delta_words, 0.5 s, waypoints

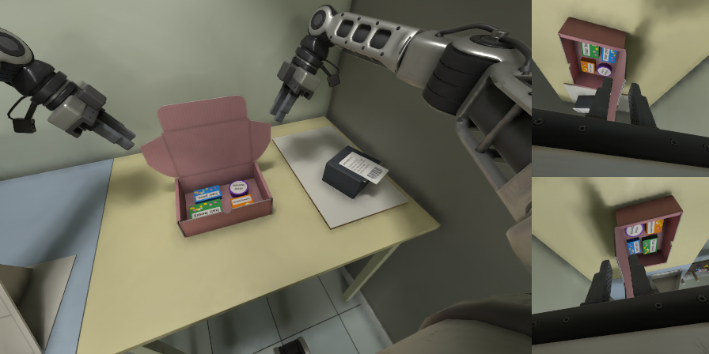R 29 287 512, -47 87 -16, 32 0 -95, 25. L -308 287 400, 48 86 15, -31 1 95, 25. Base. Head -19 46. Camera 503, 0 71 70, 100 0 0

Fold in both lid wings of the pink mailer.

R left 22 down 41 near 3 tipnear 2 tipright 1 close 25 L right 20 down 40 away 12 tipnear 2 ccw 1 close 25 B500500500
